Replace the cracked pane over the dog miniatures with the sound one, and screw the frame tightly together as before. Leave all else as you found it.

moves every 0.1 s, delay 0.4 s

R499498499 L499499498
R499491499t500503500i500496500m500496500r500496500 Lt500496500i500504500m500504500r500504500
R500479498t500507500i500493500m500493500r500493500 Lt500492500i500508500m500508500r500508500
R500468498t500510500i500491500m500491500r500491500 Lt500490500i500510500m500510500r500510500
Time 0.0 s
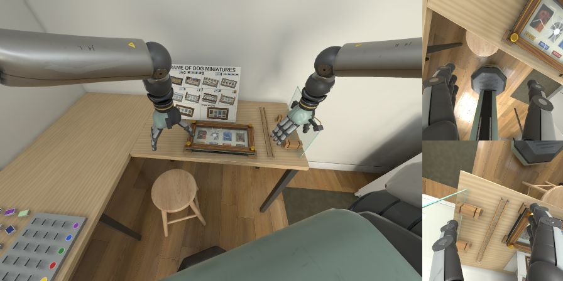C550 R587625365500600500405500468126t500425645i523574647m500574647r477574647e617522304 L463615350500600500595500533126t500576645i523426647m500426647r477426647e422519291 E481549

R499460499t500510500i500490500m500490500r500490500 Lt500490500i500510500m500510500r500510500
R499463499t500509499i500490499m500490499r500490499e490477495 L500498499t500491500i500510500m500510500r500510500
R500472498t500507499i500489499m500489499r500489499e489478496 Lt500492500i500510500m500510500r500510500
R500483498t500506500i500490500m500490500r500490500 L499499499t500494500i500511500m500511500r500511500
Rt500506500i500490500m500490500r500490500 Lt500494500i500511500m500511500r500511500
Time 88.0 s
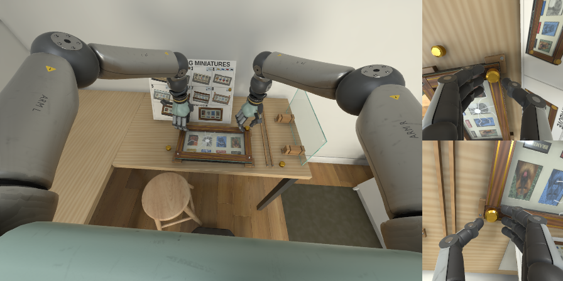C555 R545646377497600500401497489032t500474645i523524647m500524647r477524646e580552315 L467647377499600497541503591033t500526645i523476646m500476647r477476647e430542324 E504554

R502500494500555500500e502500500 L496499498501555500500e498499499
R501500494500554500500e500500500 L496499499501554500500e498499499
R501499494499555500500e499503500 L496501499500555500500
R500500494499555500500e498508501 L497500501500555500500
R499501494499551499500e497511501 L498500501500551500500
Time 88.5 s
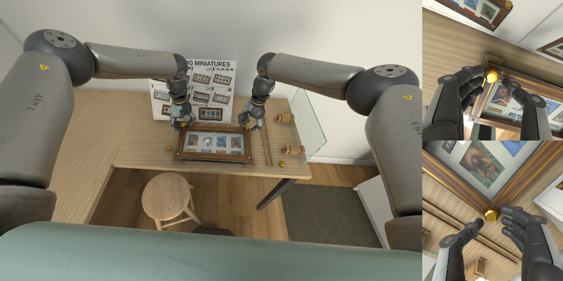C555 R547647376498600503449497586032t500474645i523524647m500524647r477524646e585551313 L465647376497600500600503500033t500526645i523476646m500476647r477476647e427540323 E504554

R499500496500531499500e496508501 L498500500500531500500e506495500
R499499498500511500500
hold
hold
Rt500502500i500498500m500498500r500499500 Lt500497499i500501500m500502500r500502500
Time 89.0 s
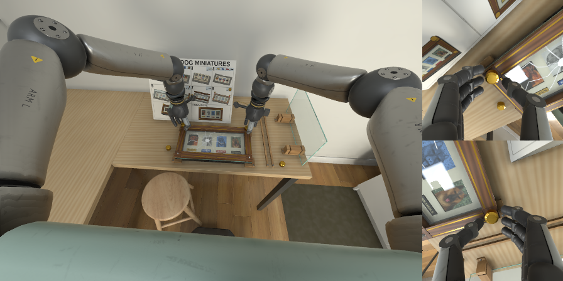C555 R547646373501600503537497593032t500474645i523524647m500524647r477524646e586552313 L464646377498600503561503421033t500526645i523476646m500476647r477476647e428534322 E504554

R501498499501499500500t500505500i500495500m500495500r500495500 L501499499500499500500t500494499i500505500m500505500r500505500
R501498499501498500500t500505500i500495500m500495500 Lm500505500r500505500
R500499499t500505500i500495500m500495500r500495500 L500499498500499500500t500495500i500504500m500505500r500505500
R500500498500498500500t500505500i500495500m500495500r500495500 L500499498500498500500t500496500i500504500m500505500r500505500
R500499498500497500500t500505500i500496500m500496500r500495500 L500499499500496500500t500496500i500504500m500501500r500505500
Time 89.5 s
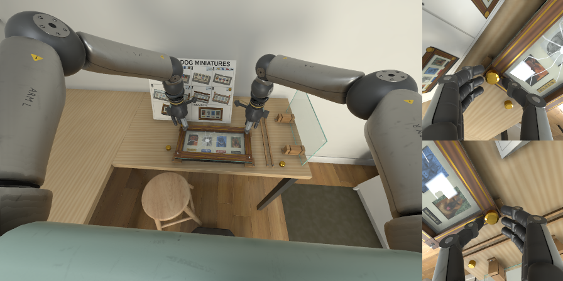C555 R547647373501600502546497589031t500475645i523523647m500523647r477524646e586554313 L464648377498600503554503416032t500526645i523476646m500476647r477476647e428534322 E504554

R500499499500491500500t500503499i500499500m500500499r500500499 L501499499500491500500t500498500i500501500m500501499r500501500
R501499501500482500500t500505497i500499499m500499499r500499499 L501499498500483500500t500498499m500503499r500501499
R501499502500467500500 L501500497500467500500t500495498i500501499m500505498r500502499
R500499503501453500500t500503498r500501500e494490502 L503500497500453500500t500497499m500505499r500501500
R499499504501447501500t500505499i500498500m500497500r500498500 L503499498500447500500t500496499m500506499r500502500
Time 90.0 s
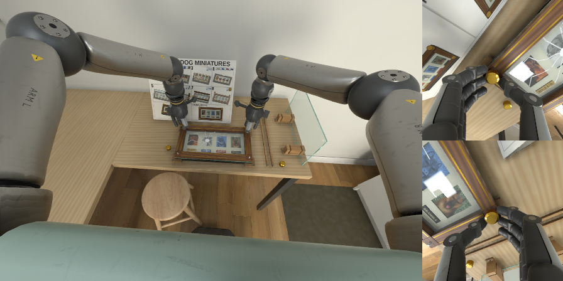C555 R547647373501600503543497590018t500481645i523516647m500517647r477516646e587554313 L464647377498600502557503418020t500519645i523483646m500481647r477484647e428535322 E504554

R498499504501445501500t500506499 L504498499500445500500t500496499i500502500m500506499
R497499504501445500500t500508498i500497499m500496499r500497499 L504499499500445500500t500495498m500506498r500502499
R497499503500446500500t500508497m500495498e485489505 L504499500500446500500t500494498i500503500m500507498r500502499
R496500502500445500500t500509496i500496498r500498499 L503499501500446500500t500493498i500503499r500503499
R494499501501445501500t500509497r500498500 L502499501500446501500t500492497i500504498m500508497
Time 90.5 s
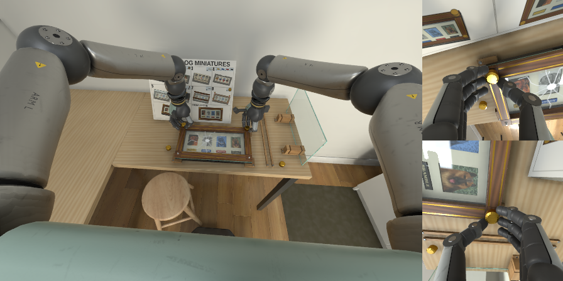C555 R548647375499600503476497597016t500482644i523515646m500516646r477516646e585550313 L465648376497600501596503472018t500517644i523484645m500482647r477486646e427540323 E504554

R494499500501446501500t500509497i500496499m500494499r500498500 L502499501500446501500
R494499499501446501500e487501503 L501499502500446500500t500491497i500504499m500509497r500502499e505508500
R494499497501445500500t500509497i500496499m500494498e489505503 L500499502500445500500e505504501
R495499496501446500500i500495499r500499500e490505503 L500498502500446500500i500504499m500508498e504502501
R495499495500446500500m500494498e489504502 L499499501500446500500e504503502
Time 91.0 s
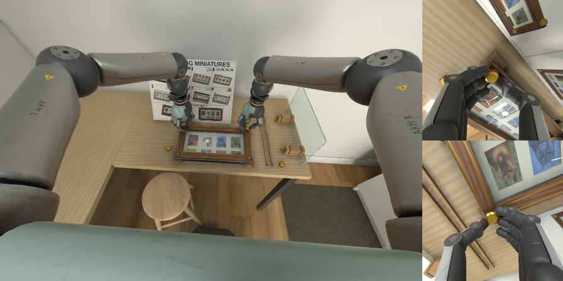C555 R546648377497600501404497527013t500484644i523514645m500515646r477513645e579545315 L467648377498600498572503569015t500515644i523485646m500483647r477489645e427549324 E504554

R496499494500445500500e490503502 L498499501500445500500e502505501
R497499493501446501500e492502502 L497499500500446500500e501504500
R498499493501445501500e495500501 L497499499500445500500
R499499493501445500500e495503501 L497499499500445500500e497503500
R500499493501446500500e497502500 L497499498499446500500
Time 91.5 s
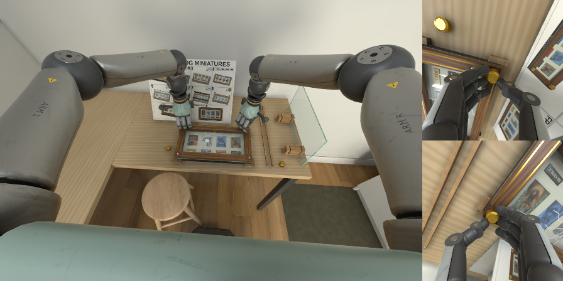C555 R543647376498600498427497431012t500485644i523514646m500515646r477511645e575544315 L467648379501600497478503597014t500516644i523486645m500484647r477490644e427550324 E504554

R502498494501446501500t500507498m500496499e498500500 L497499497499446500500e499500500
R503498494501445501500t500504499i500496499m500497499r500501501e501500500 L497499496500445500500e496500499
R504499495501445501500t500502499i500497499m500498499r500502501e501501500 L498498495500445500500e496500499
R504499495501445500500t500502499e501500500 L499499495500446500500e498500499
R505499497501445500500t500501499i500497499m500498499r500502500e502500500 L500499495500446500500e499501500
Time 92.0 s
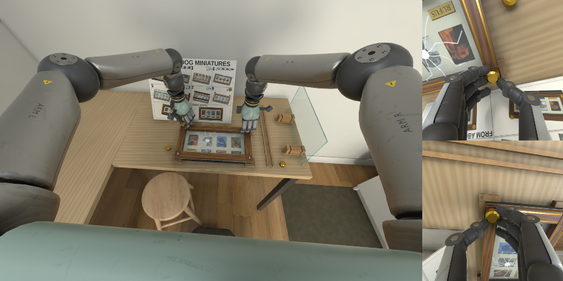C555 R542646374501600497532497405010t500486644i523514646m500514646r477511645e575542315 L466647380503600499402503521014t500516644i523486645m500484647r477491644e424551323 E504554

R505498498501446501500t500501500e504501499 L500499494500446499500e499499499
R505499499501446501500i500495498e502497499 L501499494500446499500e500500500
R505499500501445501500t500504499i500494498m500496499r500499500 L502499494500446500500t500492497m500506498e503500501
R504499501501445501500t500505498 L503499494500446500500e504504502
R503499501500449501500 L504499495500450499500
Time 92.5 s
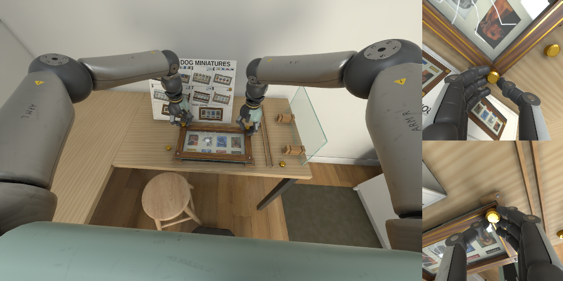C555 R544647372504600499595496471011t500485644i523515647m500514646r477513646e577541315 L464648380502600502426503433014t500516644i523486645m500484647r477491644e421551323 E504554

R501499501500468501500t500504499m500497499 L504499497500468499500
R499499500500489501500t500503499i500496499
Rt500502499m500498499r500501500
R498499499t500501499i500497499
Ri500498499 Lt500494497i500502499m500505498
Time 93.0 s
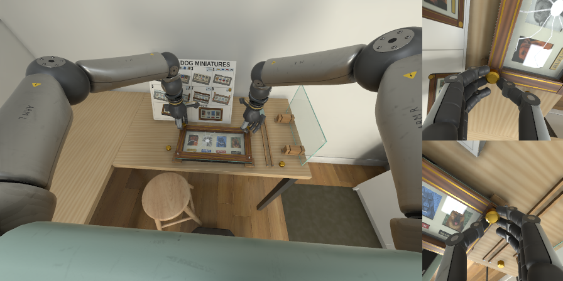C555 R547647372503600502575497566011t500486644i523515646m500514646r477512646e577536314 L463648378499600503517503402015t500516644i523486645m500483647r477491644e419553322 E504554

R498499499500501500500t500501500i500499500m500499500 Lt500498499i500501500m500502499
Rt500501500i500500501m500500501 Lt500501500i500499500m500499500
R498499499500502500500t500499500i500501500m500501500 L503498500500502500500r500499500
R498499499500504500500r500501500 L503498500500504500500t500501500i500499500m500499500r500498500
R498499499500510501500t500498500i500501499m500501499 L502498500500510500500i500499500m500499500
R498498499500518500500t500496500i500503500m500503500r500503500 L501497500500519499500t500502500i500497500m500497500r500496500
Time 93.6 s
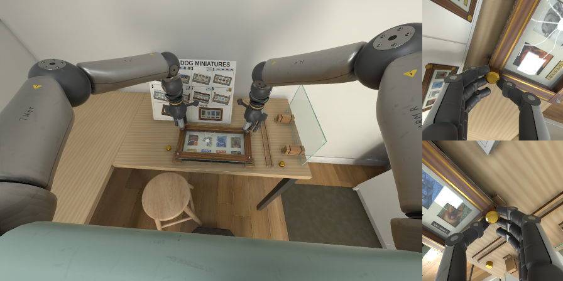C555 R547647373503600502569497573012t500485644i523516646m500515646r477513646e577535314 L463648378499600503527503404015t500516644i523486645m500483647r477491644e419554322 E504554

R497497498500533500500t500492500i500507500m500507500r500507500 L501497501501534499500t500507500i500493501m500493500r500491501
R495497498500548500500t500492500m500510500r500509501 L500497502501547500500t500508500i500493501r500490502
R496498498500554499500 L500498502500553501500m500497500r500491502e509489503
R496499499499554499500m500502500 L502499503500555500500t500503500i500497500
R496499500499554499500r500502500 L502499502500555500500i500498500e511488503
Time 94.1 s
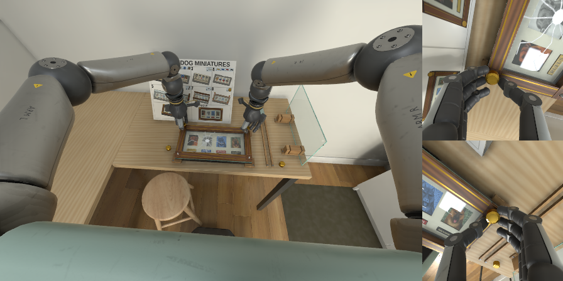C555 R547647372503600502579497561017t500483644i523518647m500517646r477514646e577536314 L463648378500600502511502401021t500519645i523484646m500480647r477488644e420553322 E504554

R496499501500555499500 L502499501500554500500t500499500r500498500
R496499502500555499500r500501500 L503499500500554500500
R498500502499555500500 L503500499500554500500
R498499503499554500500 L504498500501554500500
R499499503500554499500e493509502 L504499499501554500500e510498501
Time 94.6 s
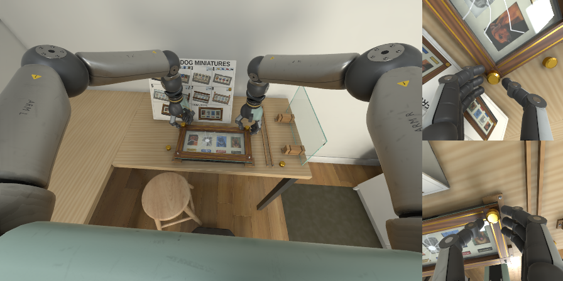C555 R544647372503600499595497468032t500475645i523524647m500525646r477523646e578544315 L464647380502600502424503435033t500526645i523477646m500475647r477478646e422547323 E504554

R500499503500554499500e492502500 L503499498500554500500e510502501
R501499503500554500500 L502499496500554500500e509503502
R502498504500555500500e497504502 L503498496500555500500e509502501
R503500503499555500500e496502501 L503500495500555500500e508503501
R503499502499555500500 L502500496500554500500e505504501
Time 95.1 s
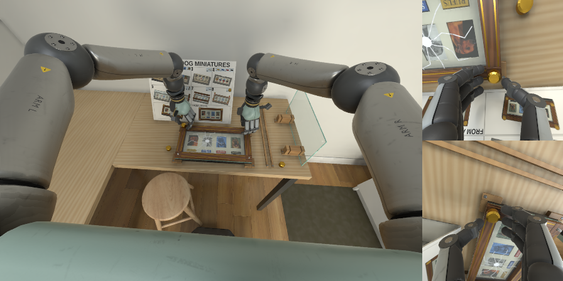C555 R542647374501600497520497402032t500475645i523524647m500524646r477524646e577551315 L466647380503600499405503532033t500525645i523476646m500475647r477476646e427542323 E504554

R504498501500555499500e503505500 L501498496501554500500e506502501
R505500500499554499500e503503499 L500499495500554500500e505500502
R505498500500554500500e503501499 L499499495500554500500e503501500
R505499498500555500500e506504499 L498499495501555500500e502501500
R505499497500554500500e505503499 L498499495501554500500e500501499
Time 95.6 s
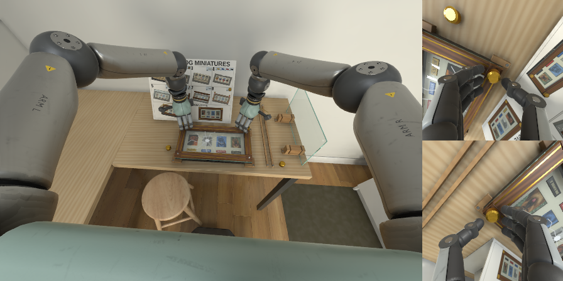C555 R543646377497600498426496433032t500475645i523524647m500524646r477524646e578551315 L467647379501600497479503598032t500525645i523476646m500475647r477476646e430542324 E504554

R505499496499555500500e504500499 L498499496500554500500e500502500
R504499496499555500500e503499499 L497499497500554500500e498501500
R503499495500555500500e502499499 L496499498500554500500e498501499
R502499495500555500500e501498500 L496499498500555500500e497501499
R501499494499555500500e499500500 L496499499500555500500e498496499
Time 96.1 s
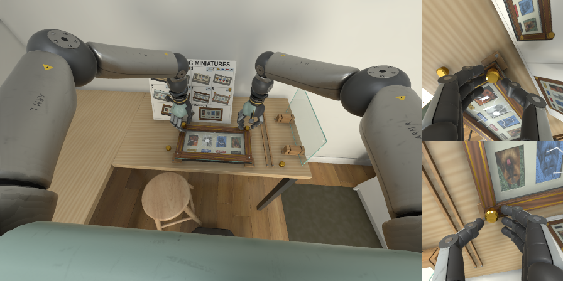C555 R546646377497600501405497530032t500475645i523524647m500524646r477524646e582552314 L467647377498600498574503568032t500525645i523476646m500475647r477476646e429541324 E504554

R500500493499554500500e499502502 L496500500501554500500
R500501494499554500500e498507500 L497501501500554500500
R499501495500551500500e498510501 L498501500500550500500
R500500496500532499500 L499500500500531500500
R500499497500511500500 L499499499500511500500
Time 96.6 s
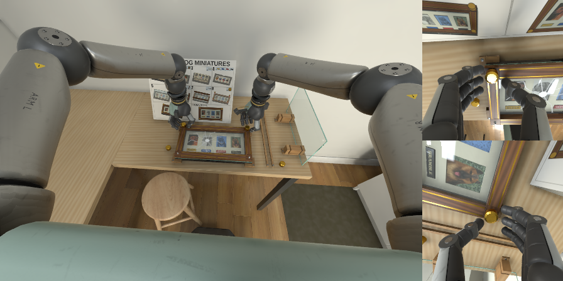C555 R547646375499600503478497598032t500475645i523524647m500524646r477524646e585551313 L465647376497600501596503471032t500525645i523476646m500475647r477476646e427540323 E504554

hold
R500499499500500500500
hold
Rt500501500i500498500m500499500r500499500 Lt500498500i500501500m500503499r500501500
R500499499500499500500t500504500i500495500m500495500r500496500 Lt500495500i500505500m500506499r500504500
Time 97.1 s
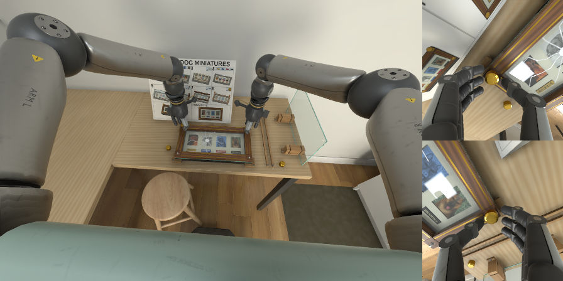C555 R547647373501600503546497589032t500475645i523524647m500524646r477524646e586553313 L464648377498600502555503416032t500525645i523476646m500475647r477476646e428535322 E504554

Ri500495500m500492500 L500499499500499500500m500506500
R500499498500499500500t500504500i500495500m500496500r500496500 Lt500495500i500505500m500505500r500504500
Rt500504500i500495500m500495500r500496500 L500499499500499500500t500495500i500505500m500505500r500504500
R500499499500498500500t500504500i500496500m500496500r500496500 L500499498500498500500t500495500i500505500m500500499r500504500
R500499499500496500500t500504500i500497500r500496500 L501500498500496500500m500499500r500504500
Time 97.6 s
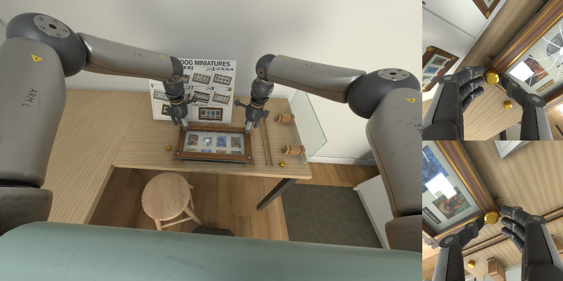C555 R547647373501600503545497589027t500477645i523521647m500522646r477522646e586553313 L464647377498600502555503417026t500523645i523479646m500479646r477478646e428535322 E504554

R500499499500491500500t500500501i500499500m500501500r500501500 L501500498500491500500t500498499i500500499m500503499r500500499
R501499500501483500500t500503499i500498499m500499499r500500499 L501499498501483500500t500495497i500501499m500507498r500501499
R501500502501467500500t500504498m500498499r500499499 L502499498501467500500t500491496i500503499m500510498r500503499
R501500503500452500500 L503499498500453500500
R499499504500447500500t500505498i500497499m500497499r500498500e490489504 L503498499500447500500t500491497i500504499r500503499
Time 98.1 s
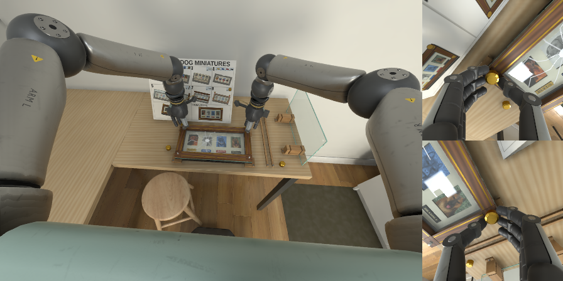C555 R547647373501600503542497591018t500481645i523515647m500516647r477517646e586553313 L464648377498600502558503419020t500518645i523485646m500480647r477483646e428535323 E504554

R498499504501446501500t500505499i500496499m500496499r500498500e491488503 L504498499500445500500i500504499m500509497r500502499
R497498503501445501500t500506498r500497500e490488503 L503498500500446500500r500502500
R497499502501445501500t500507498i500496499m500496499 L503498500500446500500
R496499501501446500500t500508497m500495498r500497499 L503498500500445500500m500509497
R495499501501446500500t500509497i500495498m500494498 L502498501500445500500t500491497i500504499r500501500
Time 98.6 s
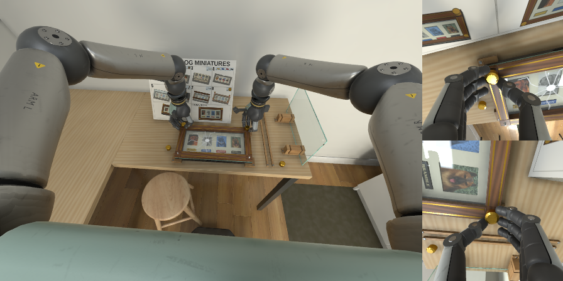C555 R548647375500600503475497597016t500482644i523514646m500516646r477515646e584549314 L465647376497600501596503474015t500515644i523486646m500482647r477486645e426540323 E504554

R495499500500445500500e485499504 L502498501500446500500
R495499498500445500500t500509497r500499500e487503503 L501498501500446500500e506507502
R495499497501446501500i500494499r500499500e489505502 L501499501500446500500t500495498i500502499m500507498r500499500e506500501
R495498497501446501500e488506502 L500498501500446500500t500493498i500502499m500507498
R496499496501445500500i500494498m500494499r500499500e489504503 L500498501500445500500i500503499e503503500
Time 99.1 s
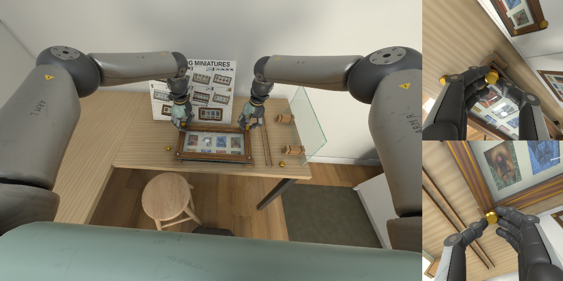C555 R546647377497600501404497528014t500483644i523513646m500515646r477512645e579544314 L467648377498600498571503570015t500515644i523487646m500483647r477488645e427549324 E504554

R496499495501445500500e489502502 L499499501500446500500t500490497m500507498r500501500
R497499494501445500500e493502502 L498499500500446500500r500501500e501502500
R498499494501445501500e493502501 L498499500499445500500t500491497i500502499
R499499494501445501500e495501501 L498499499499445500500t500493497m500506498r500499500e500503500
R500499493501446500500e498501501 L498499498500446500500t500494498i500501500m500505499r500498501
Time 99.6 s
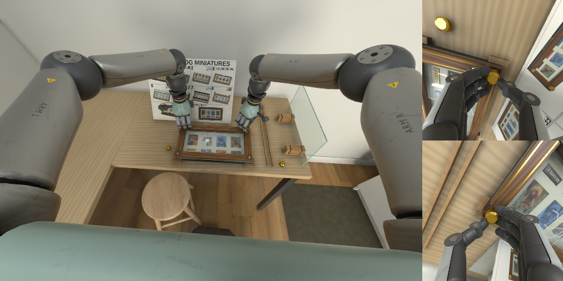C555 R543647376498600497435497424013t500484644i523513646m500515646r477511645e575544315 L467648379501600497466503594015t500516645i523488646m500484647r477488645e427551323 E504554

R501499494501446500500e498499500 L498498498500446500500t500495498i500499500m500504499e498501499
R502499494501445501500t500507498e499499500 L498499497500446500500t500495498e497498501
R503499494501445501500t500506498e502500499 L498499496500445500500t500496498r500499500
R504499495501445501500r500501500e501502500 L499499496500446499500r500499500e496501499
R504499496500445501500t500505498i500494498m500495498e502500500 L499500496500446499500t500495498i500501500e498498500
